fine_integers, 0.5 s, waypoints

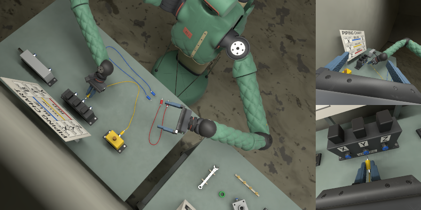R 792 -249 60, 67 -4 -74, -6 -100 0, 13. L 695 171 380, 36 -93 -7, -93 -36 -3, 110. Camera 1049 239 1634, -28 -9 -95, -62 77 11
79153,-24931,5969,29059,-929,11235,1318,69508,17110,38042,15287,-10803,14545,11000

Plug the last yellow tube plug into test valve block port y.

79601,-24938,5859,29025,-803,11410,0,69512,17121,38037,15279,-10795,14546,11000
